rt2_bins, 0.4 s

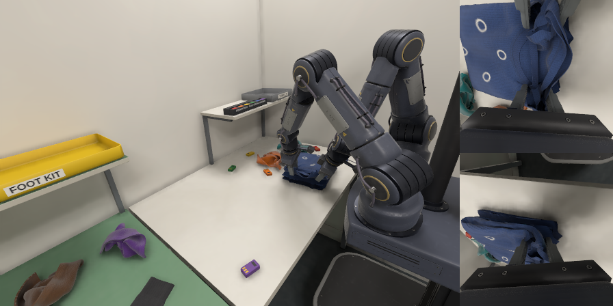R 320 -50 60, 45 -29 -85, -8 93 -36, 37. L 441 -39 58, 3 -36 -93, -8 93 -36, 37. Base. Camera 36 784 563, 65 -65 -41, -73 -67 -9

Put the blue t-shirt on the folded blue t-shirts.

0 126 158 130 138 129 129 162 125 159 130 138 129 128 162 128 128 128
